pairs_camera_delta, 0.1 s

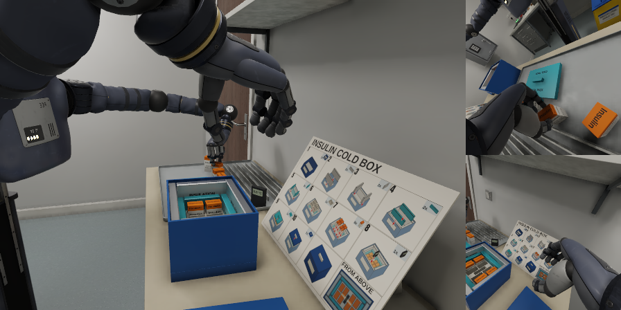R 8 -37 367, 0 72 69, 85 -36 38, 44, tips 15 17 124, 21 76 125, 4 76 125, -13 76 121, -27 79 109. L -67 29 1202, 10 98 20, 57 -22 79, 14, tips 15 -27 124, 16 -67 125, 6 -44 74, -10 -40 66, -22 -39 59. Base. Camera 435, 2 -96 -27

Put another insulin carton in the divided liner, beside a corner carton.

R: position x=+0 y=+0 z=+0 rotation rx=+0.0 ry=-0.1 rz=-0.1 grip=-1 thumb thumb_x=+0 thumb_y=+0 thumb_z=-1 middle middle_x=+0 middle_y=-1 middle_z=+0 ring ring_x=+0 ring_y=+0 ring_z=+0 little little_x=+0 little_y=+0 little_z=+0 | L: position x=+0 y=+0 z=+0 grip=-14 thumb thumb_x=+0 thumb_y=-5 thumb_z=+0 index index_x=+0 index_y=+6 index_z=+0 middle middle_x=+0 middle_y=+0 middle_z=+1 ring ring_x=+0 ring_y=+0 ring_z=+0 little little_x=+0 little_y=+0 little_z=+0 | base forward=+0 left=+0 turn_left=+0.0
